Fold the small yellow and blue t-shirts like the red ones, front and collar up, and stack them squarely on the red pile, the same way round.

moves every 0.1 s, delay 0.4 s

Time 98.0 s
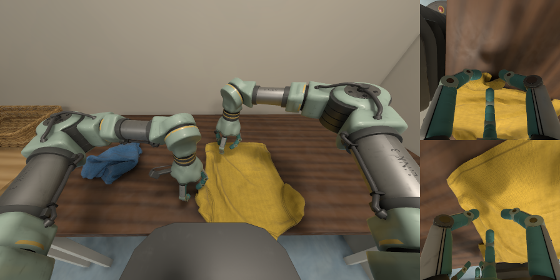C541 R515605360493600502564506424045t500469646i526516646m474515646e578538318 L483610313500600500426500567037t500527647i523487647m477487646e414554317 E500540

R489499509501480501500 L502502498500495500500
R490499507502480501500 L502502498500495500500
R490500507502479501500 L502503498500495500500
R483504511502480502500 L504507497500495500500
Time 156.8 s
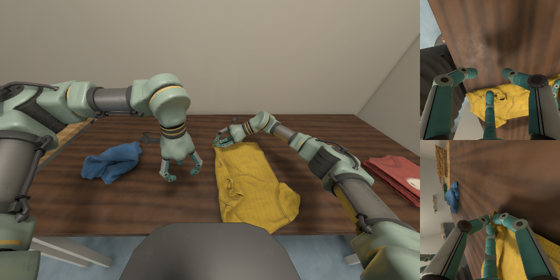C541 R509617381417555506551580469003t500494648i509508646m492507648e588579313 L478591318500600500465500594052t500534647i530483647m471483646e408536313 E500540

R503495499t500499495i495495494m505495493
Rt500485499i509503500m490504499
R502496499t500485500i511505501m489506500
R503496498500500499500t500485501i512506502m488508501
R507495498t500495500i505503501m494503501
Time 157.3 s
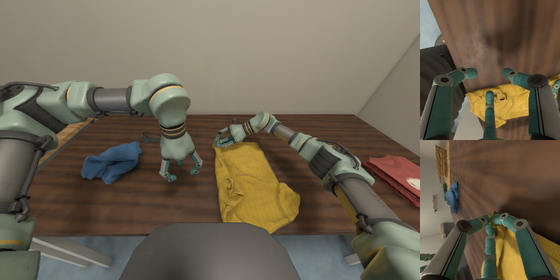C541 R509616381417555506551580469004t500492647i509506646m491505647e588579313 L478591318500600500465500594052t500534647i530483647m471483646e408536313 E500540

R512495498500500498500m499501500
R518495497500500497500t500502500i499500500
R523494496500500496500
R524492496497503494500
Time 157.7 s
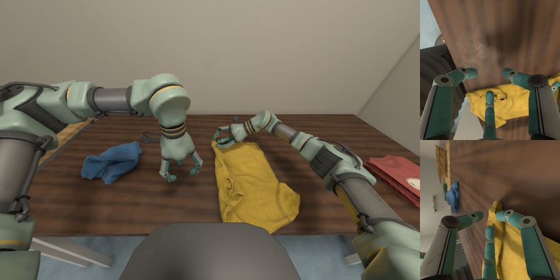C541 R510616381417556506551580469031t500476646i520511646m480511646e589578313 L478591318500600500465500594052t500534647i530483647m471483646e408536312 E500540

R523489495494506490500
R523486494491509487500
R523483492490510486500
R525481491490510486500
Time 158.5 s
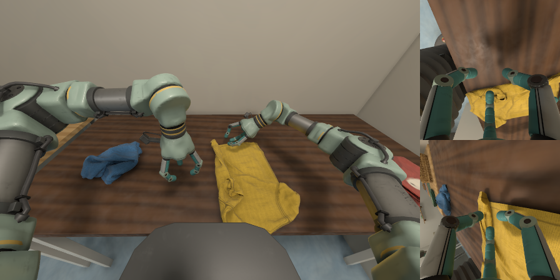C541 R525610379429570508560566455029t500478646i519511646m481511646e597569311 L478591318500600500465500594052t500534647i530483647m471483646e408536313 E500540

R516487491492513486500
R515487490493514486500
R516486489493514486500
R517486488493514487500
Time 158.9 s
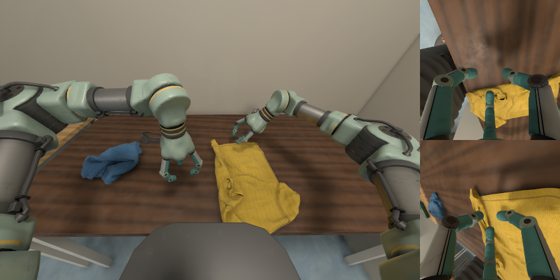C541 R534605376444582508562549438029t500478646i519511646m481511646e602557309 L478591318500600500465500594052t500534647i530483647m471483646e408536313 E500540

R518485487493514487500
R519485487493514487500
R519484486492514487500
R520484485492514487500
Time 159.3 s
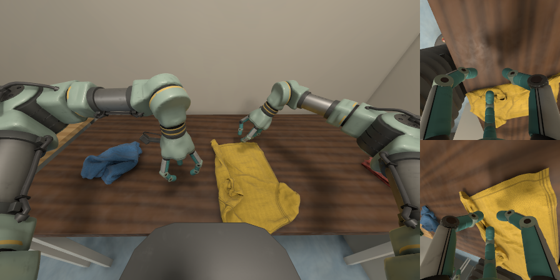C541 R540601372459591509557533425029t500478646i519511646m481511646e603549308 L478591318500600500465500594052t500534647i530483647m471483646e408536313 E500540

R520484485493513487500
R519485485493512487500
R517486487494511489500
R512489490495509492500
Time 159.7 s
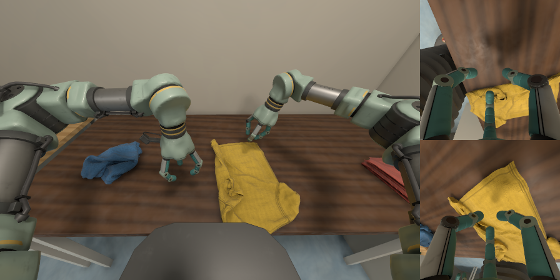C541 R548596368475597506547518413029t500478646i519511646m481511646e603540307 L478591318500600500465500594052t500534647i530483647m471483646e408536313 E500540

R509492493497506494500
hold
R502497497
hold
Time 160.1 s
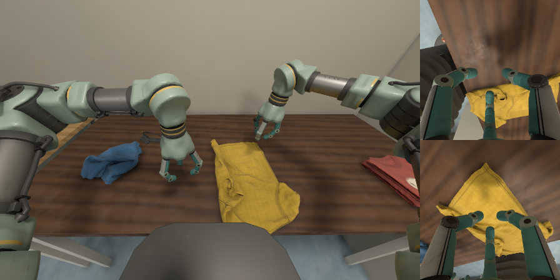C541 R554592364488599501536505407029t500478646i519511646m481511646e603534305 L478591318500600500465500594052t500534647i530483647m471483646e408536313 E500540

hold
hold
R493501502501501500500t500494500i505503500m495503500 L505500498501499500500t500498500i499501500m501501500
R486503505501502499500 L510502498501498500500t500491498i490506497m510506497
R477506509502503499500 L518505497500496500500t500497500i498502500m502502500
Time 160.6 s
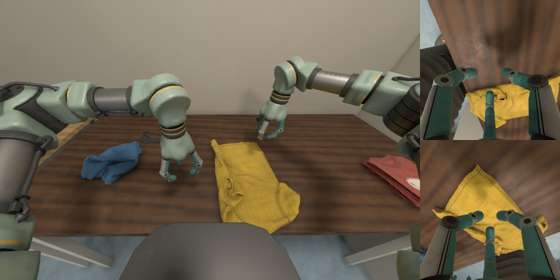C541 R556591363491600500534503406029t500478646i519511646m481511646e602532305 L478591318500600500465500594052t500534647i530483647m471483646e408536313 E500540

R470508512502503498500 L523507497500494500500t500493498i492505498m508505498
R464510514503504498500 L528508496500492500500t500502501i502499502m498499502
R460511516503504498500 L531508495500491500500i502499501m498499501
R459511517504505498500 L532509495500491500500
R459511517504505498500 L533509495500491499500
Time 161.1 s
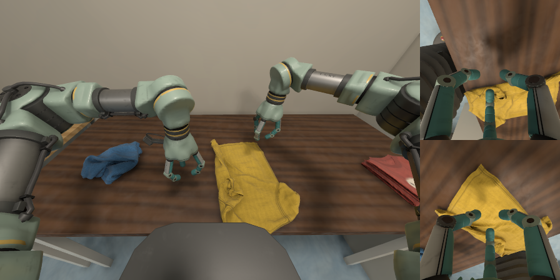C541 R551592365492600502532504405040t500472646i524514646m476514646e597534309 L482592318500600500463500593041t500528646i525486646m476486645e413538315 E500540

R459511517504505498500 L533509495500491499500
R458511517504505498500 L533509495501491499500
R458511517504505498500 L533509495501491500500
R459511517504504498500 L532509495501491500500
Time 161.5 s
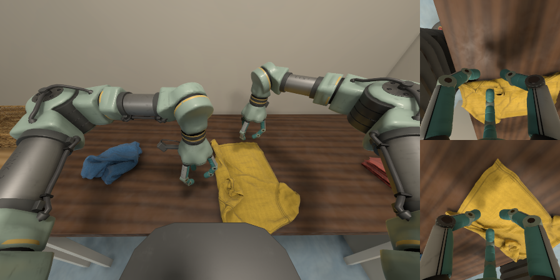C541 R537597371495600505527506404040t500472646i524514646m476514646e585536315 L493596317500600500453500588043t500530647i526485646m475486646e425541319 E500540

R463510515504504499500 L530508496500491500500
R468509512503504499500 L526507496500492500500
R476506509503503499500 L519505497500494500500
R482504506 L513503497
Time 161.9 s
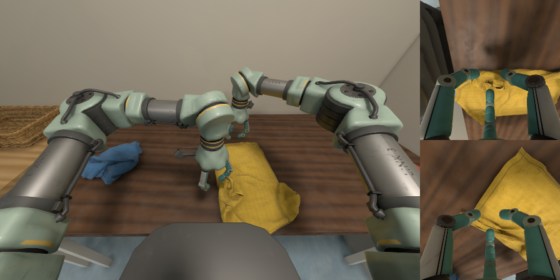C541 R523601378498600510521510403040t500472646i524514646m476514646e570539320 L504599315500600500444500583044t500530647i526485647m474485646e436544321 E500540

R490501503 L507501498500498499500
hold
L501499499
hold
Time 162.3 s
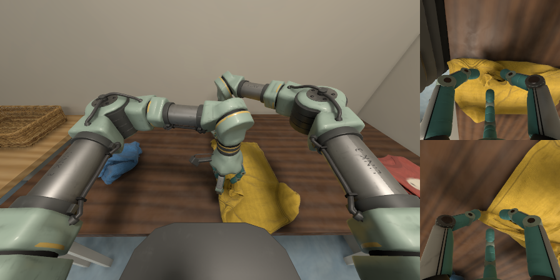C541 R513604382500599513518513402040t500472646i524514646m476514646e558542321 L513602314500600500437500577044t500530647i526485647m474485646e444546322 E500540

hold
R499501500500501501500t500502499i497498499m503498499 L500501499t500499500i499501500m501500500
R498504501500502502500t500510497i487492495m513492495 L501504499t500490497i489506496m511506496
R496508503500503503500t500503500i496497499m504497499 L502507498500500499500t500496500i497501500m503501500
R495511504500503504500t500511496i487492494m513492494 L503510498500500498500t500492498i491505497m509505497
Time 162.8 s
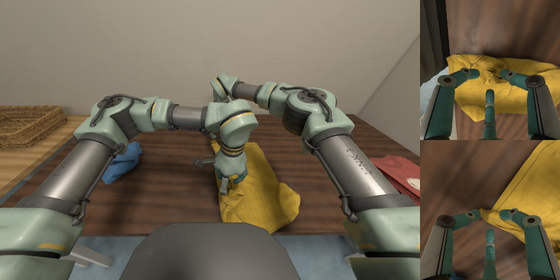C541 R511605383500599514517513402040t500472646i524514646m476514646e557542321 L514602314500600500436501577044t500530647i526485647m474485646e445546322 E500540

R494514504500504505500t500497502i505503503m495503503 L503513498500500497500t500484493i480511490m520511490
R494516505500504506500 L504515499501500497500t500498499i497502499m503502499
R494517504500504507500 L504516499501500497500t500507503i508496504m492496504
R495517504500504506500 L505517499500500497500t500511505
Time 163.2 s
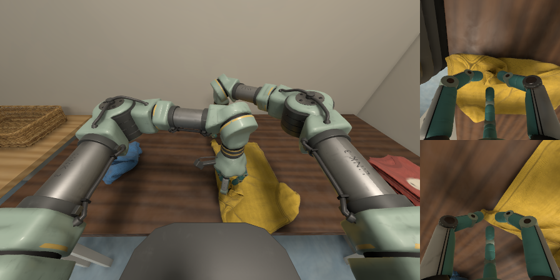C541 R510607385497599513514514402022t500479645i516509643m484509643e556544322 L515605314501600500436501577030t500523646i520488645m480488645e445548322 E500540

R496516503500504505500 L505518498500500496500
R496515502500504504500 L505518498500500496500i503498501m497498501
R496514501500503503500 L504516498500500496500
R497512500500503502500 L504514498
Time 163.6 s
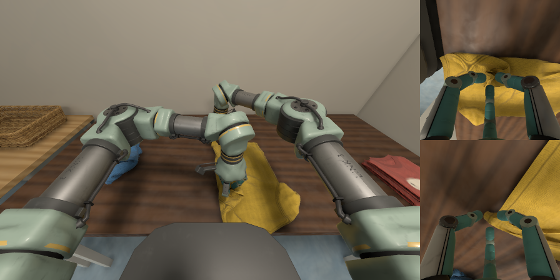C541 R508613387491599513509514401033t500476647i521512647m479512647e556550322 L516610314505600500436503577028t500523646i519489645m482489645e445554323 E500540

R498508500500502502500 L503511498500500498500
R499505499 L502507499
L501503499
hold
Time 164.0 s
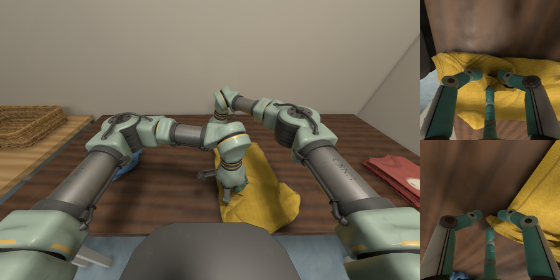C541 R506619388487598514504514401033t500475647i521512647m479512647e555554322 L518616314509600500436506577033t500525647i521488646m479488646e444560323 E500540

hold
hold
Rt500505500i495498500m505497500 Lt500495500i496502500m504502500
L500499499
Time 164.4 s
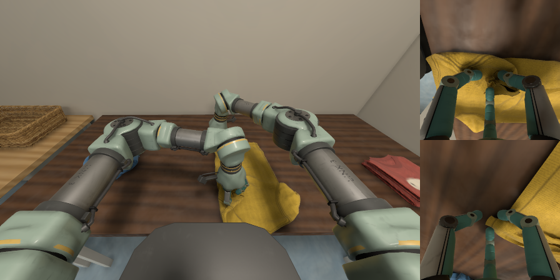C541 R506620388486598514503514401033t500475647i521512647m479512647e555556323 L519619314510599500436507577033t500525647i522488646m479488646e444561323 E500540

Rt500505500i495497500m505497500 Lt500495500i496502500m504502500
Rt500505500i495497500m505497500 Lt500495500i496502500m504502500
Rt500505500i495497500m505497500 Lt500495500i496502500m504502500
Rt500505500i495497500m505497500 Lt500495500i496502500m504503500
Rt500505500i495497500m505497500 Lt500495500i496503500m504503500
Rt500505500i495497500m505497500 Lt500495500i496503500m504503500
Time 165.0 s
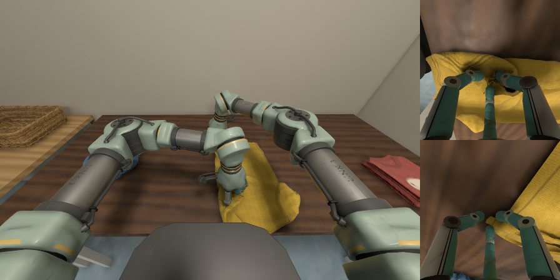C541 R506620388486598514503514401022t500481647i517510647m484509647e555556323 L519619314510599500436507577024t500519647i518490646m483490646e444561323 E500540

Rt500505500i495497500m505497500 Lt500495500i496503500m504503500
Rt500505499i495497499m506497499 Lt500494500i496502500m504503500
Rt500506500i494497499m506497499 Lt500494500i495502500m505503500
Rt500505500i493497499m507496499 Lt500494500i495502500m505503500
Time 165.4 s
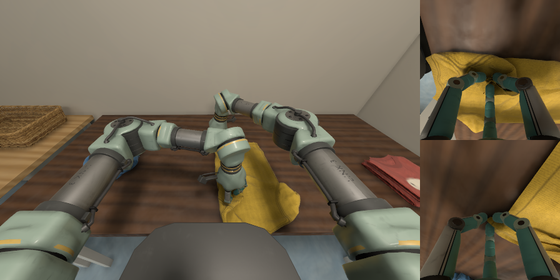C541 R506620388486598514503514401009t500487647i511506647m489506647e555556323 L519619314510599500436507577013t500513647i513492647m487493647e444561323 E500540

Rt500506500i493497499m503499499 Lt500493499i495503500m506503499
Rt500507499i492496498m503499498 Lt500495498i494504499m507505498
Rt500514492i480489487m521489487 Lt500497498i493505498m503503498
Rt500525483i467481472m535481472 Lt500489495i490507494m511507494
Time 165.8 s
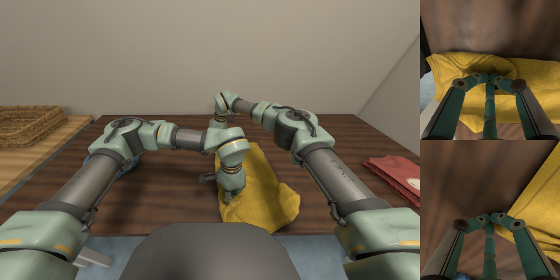C541 R506620388486598514503514401002t500492647i509504648m491504649e555556323 L519619314510599500436507577004t500508648i509494647m490494648e444561323 E500540

Rt500532474i458477456m543476457 Lt500477486i476515481m526515481
Lt500466476i465521465m537521465
Ri459476456 Lt500464472i461524459m540524459
hold
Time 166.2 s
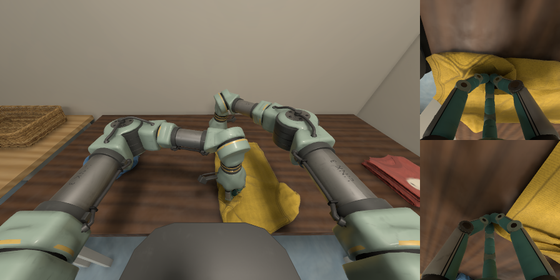C541 R506620388486598514503514401000t500496648i507504650m491504649e555556323 L519619314510599500436507577003t500508649i508495649m491495649e444561323 E500540

Lt500465473
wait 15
R501497498500501502500 L502497499500500499500
R502495498500502504500 L504496499500500498500
R504494497499504506500 L508493498500500497500
R505492497499504508500 L510492497500500496500
R507492496499505510500 L513492497500500495500
R507492496499505511500 L515493497500500494500
